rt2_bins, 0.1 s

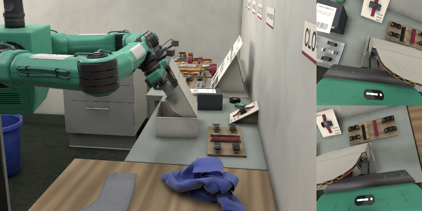R 626 -139 145, 56 -8 -82, -18 -98 -3, 3. L 654 62 145, 55 -6 -83, -7 -100 3, 3. Base. Camera 512 -1534 513, 4 96 -27, 100 -4 0

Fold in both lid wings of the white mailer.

0 123 122 128 128 126 124 244 126 121 127 129 125 123 244 128 128 128
